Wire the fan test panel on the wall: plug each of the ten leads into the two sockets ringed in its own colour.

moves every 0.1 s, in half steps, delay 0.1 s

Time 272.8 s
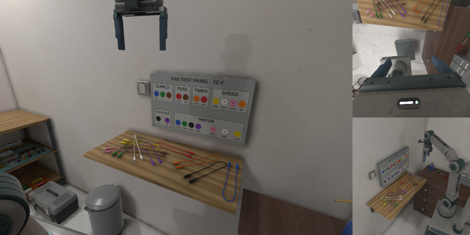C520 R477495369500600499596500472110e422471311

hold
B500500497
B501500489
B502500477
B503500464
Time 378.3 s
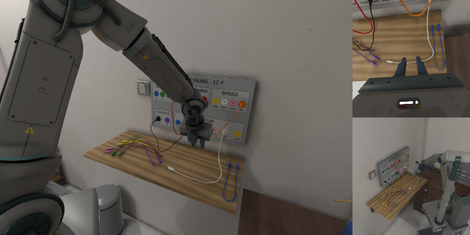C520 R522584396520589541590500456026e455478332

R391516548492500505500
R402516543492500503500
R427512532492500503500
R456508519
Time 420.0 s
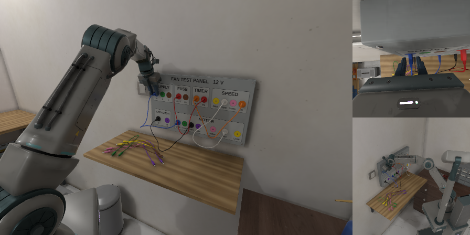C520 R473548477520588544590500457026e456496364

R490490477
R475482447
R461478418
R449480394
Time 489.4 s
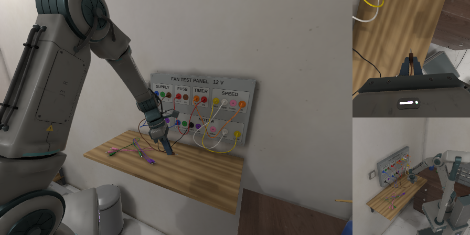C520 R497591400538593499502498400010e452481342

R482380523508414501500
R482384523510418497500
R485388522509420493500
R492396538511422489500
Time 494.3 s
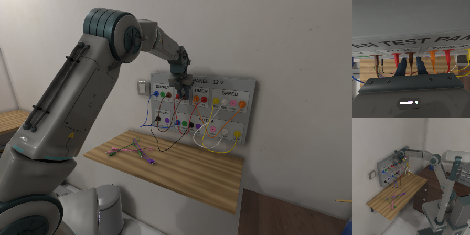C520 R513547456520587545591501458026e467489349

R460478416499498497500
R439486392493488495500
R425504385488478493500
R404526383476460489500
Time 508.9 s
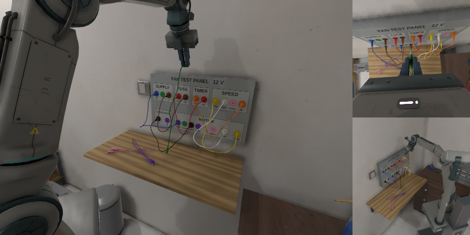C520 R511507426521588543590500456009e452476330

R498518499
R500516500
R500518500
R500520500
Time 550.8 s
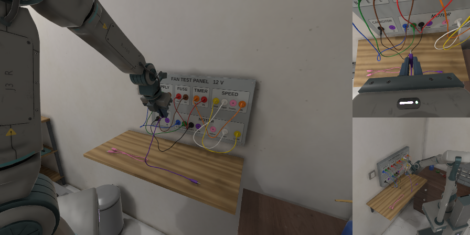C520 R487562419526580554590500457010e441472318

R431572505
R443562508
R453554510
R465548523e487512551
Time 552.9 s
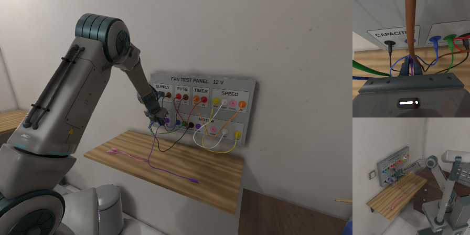C520 R484586461526580554590500457010e459491357

R512496520
R512498520
R510498519
R509498521
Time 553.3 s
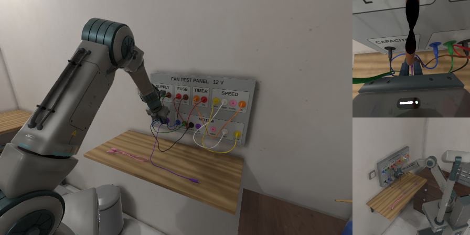C520 R486585465526580554590500457010e461493359

R510500519
R511498521
R511498521
R512498524
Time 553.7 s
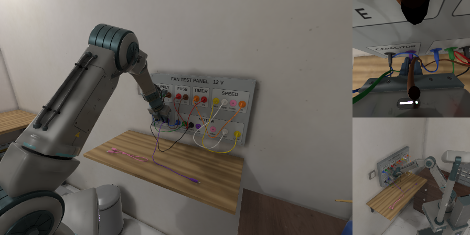C520 R488585468526580554590500457010e463496361

R511500526
R510500523
hold
hold
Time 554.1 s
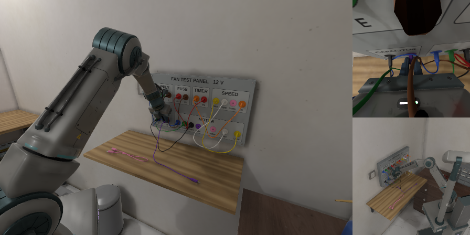C520 R488585470525581552590500457010e465498362

R507500516
R503500508
R499500502
R499500497
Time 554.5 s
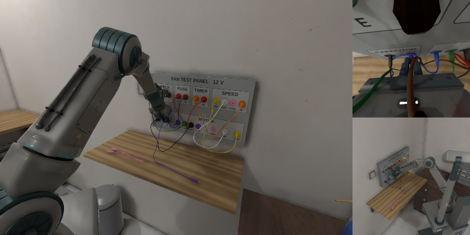C520 R488585470525581553590500457010e464497362

hold
R499498497500500500500
hold
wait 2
R499498497500500500516
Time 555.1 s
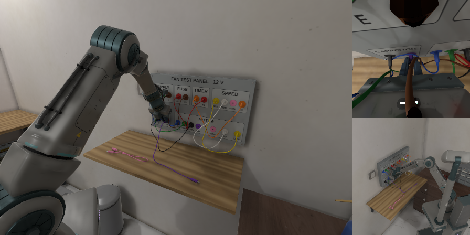C520 R488585469526580554590500457010e463496361

hold
hold
hold
hold
R497496490
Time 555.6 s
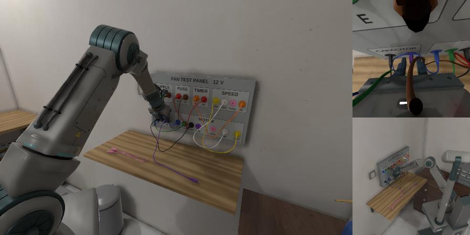C520 R488585469526580554590500457026e463496361

R490490477
R475482447
R461478418
R451480395
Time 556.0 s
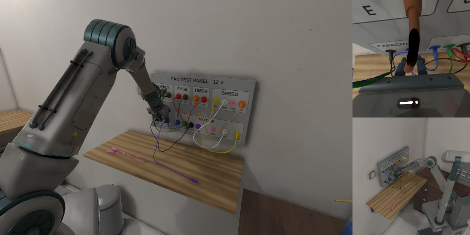C520 R486583464526580554590500457026e460492357

R446488385
R448498379497506501500
R456506376496514505500
R485520374491532512500
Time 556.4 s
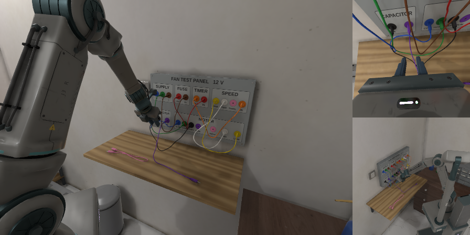C520 R475580441526580554590500456026e448479342

R520534377485552516500
R558548390485570518500
R582556405485582516500e519510518
R594558414486586509500e529518537
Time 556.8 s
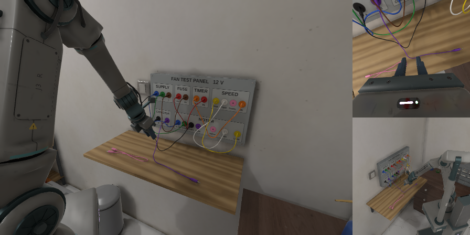C520 R477586416534586538570504429026e442475332

R598556418487586506500
R597554417490586498500
R595554417492586493500
R591554420494584487500
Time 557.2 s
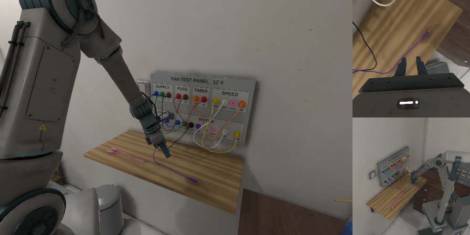C520 R497598398544590506515500401026e448480341

R587552425494580483500
R575544450495570479500
R561536481497554480500
R547528518499532487500
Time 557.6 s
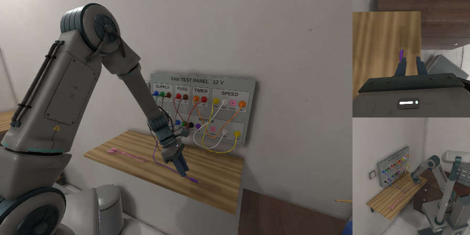C520 R515608384548584476459498409026e454489356

R535520542500514496500
R523512541
R512506524
hold
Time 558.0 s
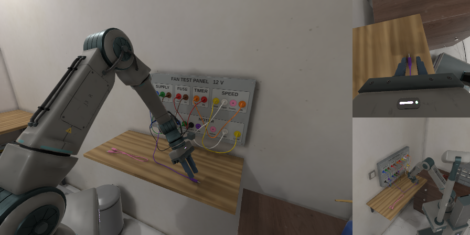C520 R522613389549581468446499416026e458497365

R501500503
hold
hold
R498502499501500498500
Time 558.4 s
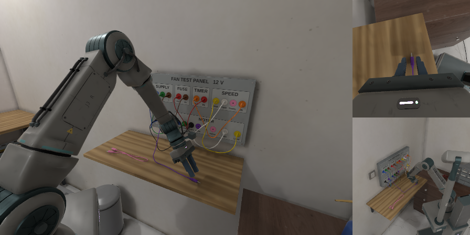C520 R523613391549581468446500416026e458498366

R496508499499500497500
R496518499
R497526501499500497500
R498530499
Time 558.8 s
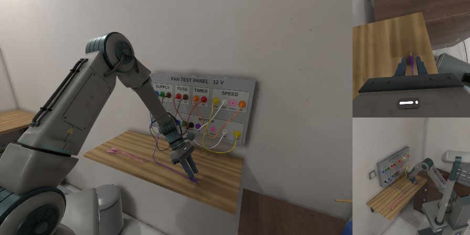C520 R522614390550580468446500416026e458499367

R498530499
R500520500
R500512500
R500504500
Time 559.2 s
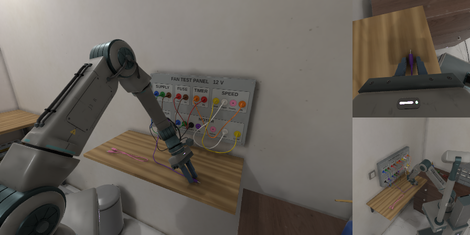C520 R522620391551580468446500416026e458503371

hold
R500504500500500500474
hold
hold
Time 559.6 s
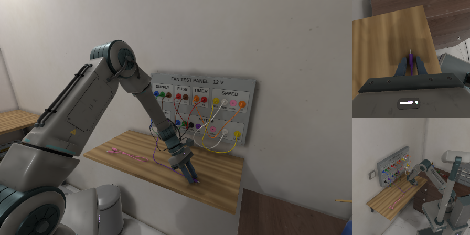C520 R522620390551580467446500416013e458503371

hold
hold
hold
R502494501
R502482501
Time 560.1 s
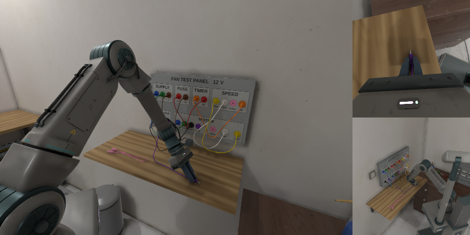C520 R522620390551580467446500416010e457503371

R501466498
R498458499499498502500
R497460503500486506500
R496466505500472511500
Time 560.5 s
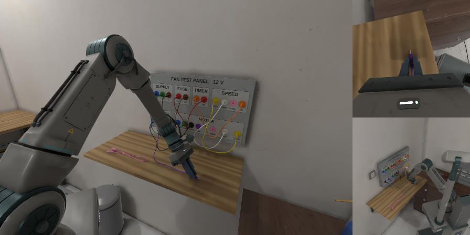C520 R522615391551580468446500416010e457499368

R490464509502450516500
R482460512505430521500
R477454515505416519500
R476450517506412513500
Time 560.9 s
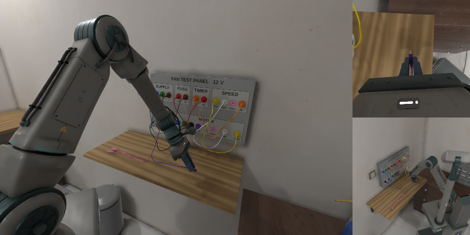C520 R520607393549586486477497403010e457490356

R473450520506410507500
R472450517507412503500
R475456514508424497500
R480460514509434493500
